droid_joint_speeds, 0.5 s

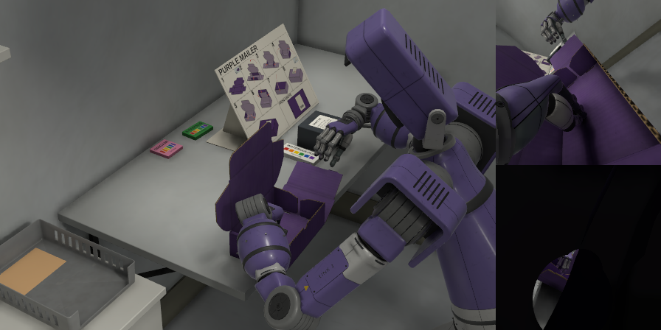R joints 50 43 2 75 121 -98 -82, 462 -277 108, 8 68 -73, 7 72 69, 45, tips 15 17 125, 21 77 125, 4 77 125, -13 78 122. L joints 62 30 -41 104 66 -66 -41, 481 17 17, 16 -13 -98, -12 98 -15, 0, tips 11 -43 122, 22 -46 124, 3 -53 125, -13 -51 122. Torso joints 375. Base. Camera -322 1396 1273, 45 -71 -54, -85 -53 0

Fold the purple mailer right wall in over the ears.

[0.11, -0.11, -0.12, -0.38, -0.17, -0.08, -0.30, 0.46, 0.000, -0.004, 0.000, 0.000, 0.006, 0.000, 0.000, 0.002, 0.000, 0.000, 0.004, 0.000, 0.00, 0.00, 0.00, 0.00, 0.00, 0.00, 0.00, 1.00, 0.000, 0.000, 0.000, 0.000, 0.000, 0.000, 0.000, 0.000, 0.000, 0.000, 0.000, 0.000, 0.000, 0.000, 0.000, 0.000]
